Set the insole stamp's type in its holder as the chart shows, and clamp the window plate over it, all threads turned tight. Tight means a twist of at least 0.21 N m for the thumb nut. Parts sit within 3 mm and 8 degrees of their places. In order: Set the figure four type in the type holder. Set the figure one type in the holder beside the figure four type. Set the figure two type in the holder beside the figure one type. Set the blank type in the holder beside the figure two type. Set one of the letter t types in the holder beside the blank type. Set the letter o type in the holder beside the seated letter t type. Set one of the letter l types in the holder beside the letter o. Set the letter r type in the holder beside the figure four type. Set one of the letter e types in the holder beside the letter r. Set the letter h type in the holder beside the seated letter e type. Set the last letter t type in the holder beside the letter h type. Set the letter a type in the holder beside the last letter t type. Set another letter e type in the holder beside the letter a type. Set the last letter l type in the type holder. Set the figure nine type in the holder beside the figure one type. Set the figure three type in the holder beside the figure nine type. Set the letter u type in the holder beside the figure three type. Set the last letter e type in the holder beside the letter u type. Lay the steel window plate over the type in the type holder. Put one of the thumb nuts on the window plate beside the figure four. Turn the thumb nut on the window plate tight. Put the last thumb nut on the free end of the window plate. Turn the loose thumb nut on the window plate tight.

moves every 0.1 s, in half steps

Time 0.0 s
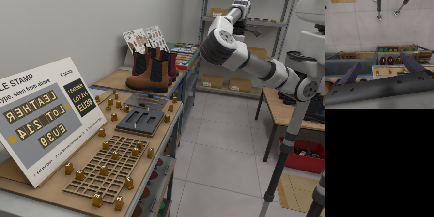C524 R583560517500600501493501400110e546530439

hold
R500494500
R500480500e500482500
R500464500e500464500
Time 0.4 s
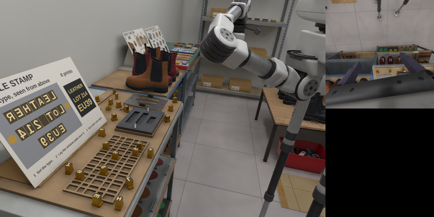C524 R582557517500600501493501400110e546528439

R502456500e500456500
R500456500e500458500
R500464500e500462500
R500480500e498474500
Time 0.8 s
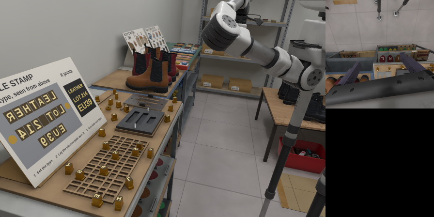C524 R583549517500600501493501400110e546519439

hold
hold
hold
hold
hold
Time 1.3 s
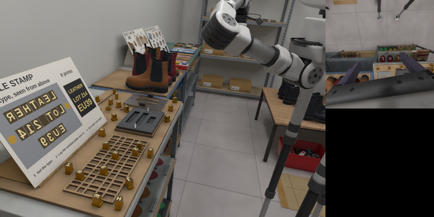C524 R583549517500600501493501400110e546518439

B504501498
B513503494
B525506488
B537508482
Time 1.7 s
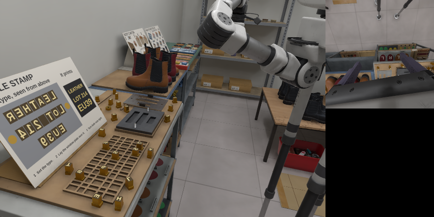C524 R579548518500600501491500400110e540518441

B548510478
B555512474
B560513472
B561513471
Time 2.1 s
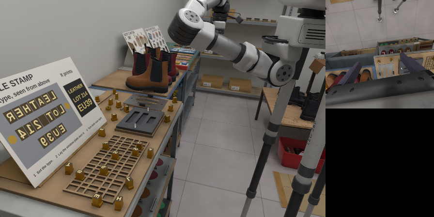C524 R560548523500600501484500401110e516518449

B560513471
B556512473
B550511476
B541509480
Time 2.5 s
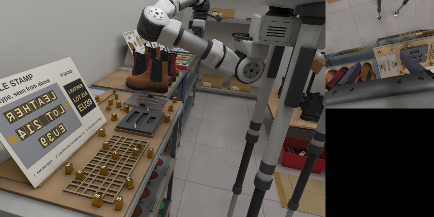C524 R541549531500600500476500403110e491518460

B530507485
B517504492
hold
hold
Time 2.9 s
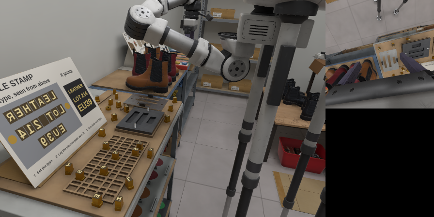C524 R535549533500600500473501404110e483518465

hold
hold
hold
hold
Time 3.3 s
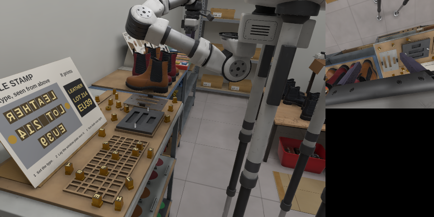C524 R535549533500600501473501404110e483518464

hold
R490506501500498500460
R476516502500498500460
R453530504500496500460e503498462
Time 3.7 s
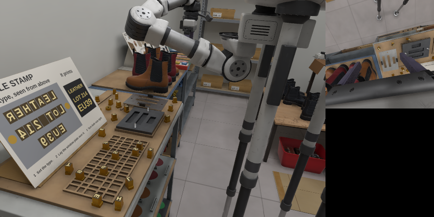C524 R534549533500600500474500404110e482519463

R434544507500492500500e502502452
R417554507500490500460e493530458
R405562510500490500460e496526460
R400566511500488500460e502510458
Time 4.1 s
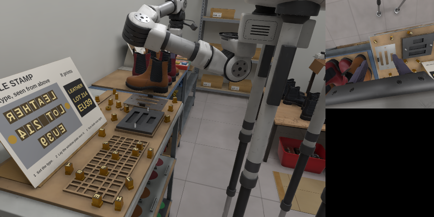C524 R515562536501600500480500402070e482523454

R401566509501488502460e500516469
R401564509501490502467
R400566511500490500500
R400566511500488500500
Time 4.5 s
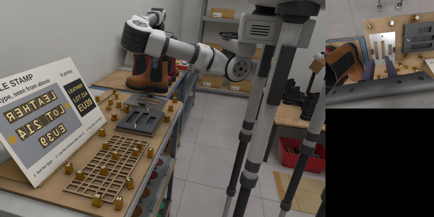C524 R494576538501600500488500401029e481529449

R400566511501488502500
R400564511501488502500
R400566511501488502500
R402572511501488502500
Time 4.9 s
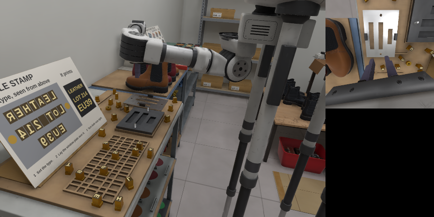C524 R474588540501600500496500400029e479537450

R404576510501490502500
R418574511501492502500
R436566508501492502500
R458544507
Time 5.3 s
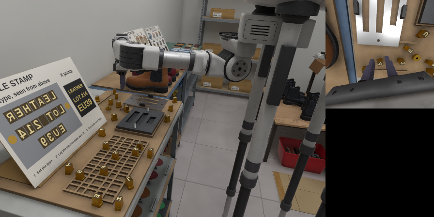C524 R454606542500600499504499400029e478545455

R479524506
R492510502
hold
hold
hold
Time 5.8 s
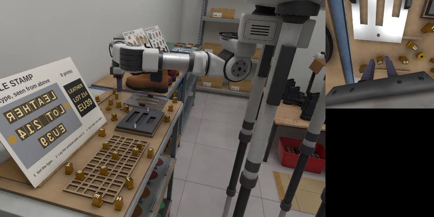C524 R451609542499600500505500400029e478547456

hold
R492508502500492500500
R485516504502486499500
R487528505502488499500
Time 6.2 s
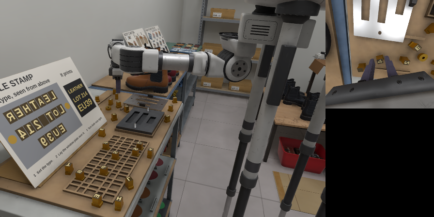C524 R449612543500600500511500401029e478548457

R491534504500494500500
R496528501
R500520500500498500471
hold
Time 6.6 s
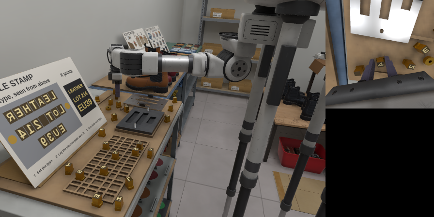C524 R448617543500600500514500401029e478551458

R500502500
hold
hold
hold
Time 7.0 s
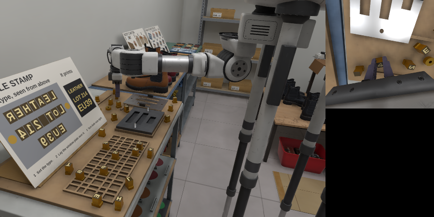C524 R448617543500600500514500401017e478551458

R500496500
R500480500
R501460496
R508444483500492500500
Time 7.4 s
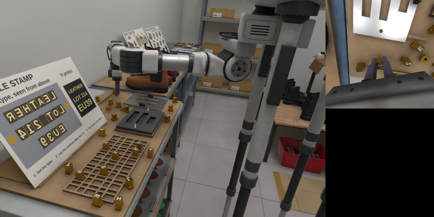C524 R448612543500600500515500401017e478549457

R520438464500484500500
R532452438500472500500
R542474415499460498500
R551490400499454498500
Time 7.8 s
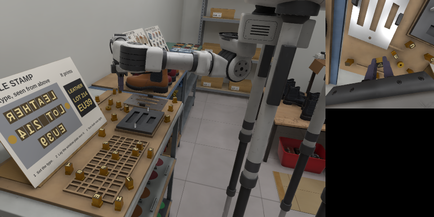C524 R456603528499600501538501407017e480543443

R555496393499450498500e536500392
R558498390499448498500
R558500390498448499500
R558500390498448501500
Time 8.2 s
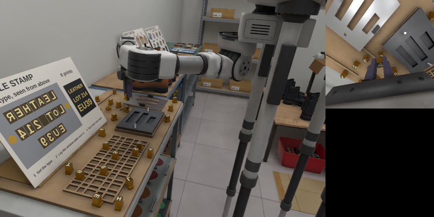C524 R466603507500600500566500425017e490542419

R558500388500448500500
R558506388499448498500
R554516391499450498500
R545528404499456498500
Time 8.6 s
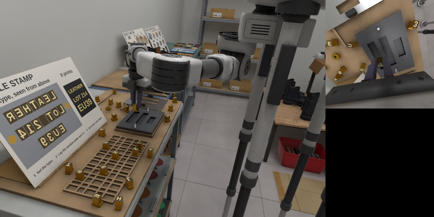C524 R478604483500600500590501455017e508541397

R535534421500466500500
R524526448500478500500
R513516472500488500500
R505508488
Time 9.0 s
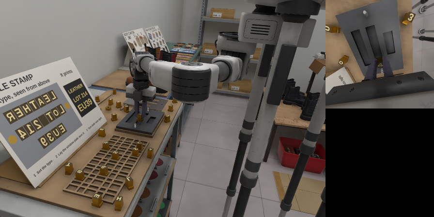C524 R484610470500600500596501473017e520543387

hold
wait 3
R498502501
R496506499
R493508498
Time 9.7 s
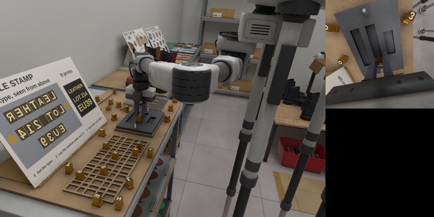C524 R483611470500600500596500473017e520544387

R493506498
R493504498
R496504499
R501504498
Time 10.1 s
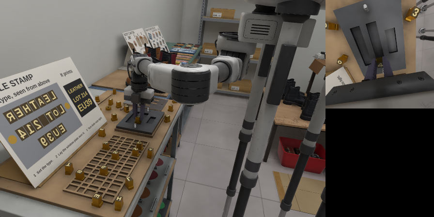C524 R482612469500600500596500473017e520544387

hold
R499504498
R496504499
R497506497
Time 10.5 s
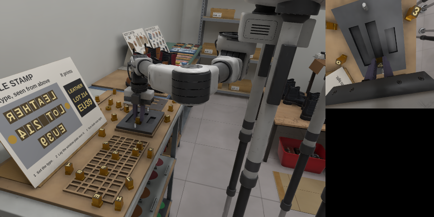C524 R482613469500600500596500473017e520545387

R498508494
R498510494
R499510496
hold
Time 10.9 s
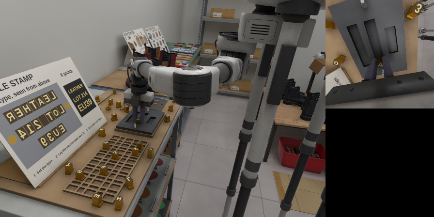C524 R482615468500600501596501473017e521546387

hold
R500500500500500500500
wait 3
R500500500500500500510
hold
hold
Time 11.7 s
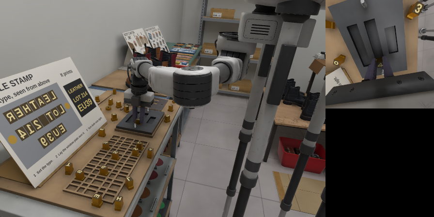C524 R482615468499600501596501473022e521546387

hold
hold
hold
R499496498
R499484496498500499500
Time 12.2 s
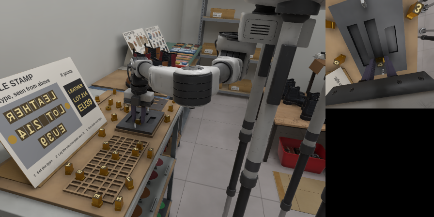C524 R482614468500600501596501473027e521546386

R502472499498504499500
R507460513500514500500
R518460528500530500503
R530474550500552500500
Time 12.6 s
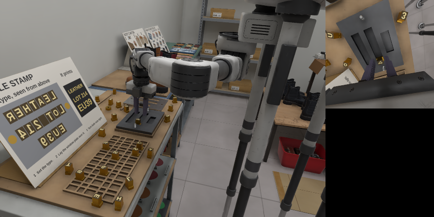C524 R484607471500600500593500462027e520541388

R541488570500572500500
R549496584500588500500
R555498591500596500500
R556500595500600500500e417512579
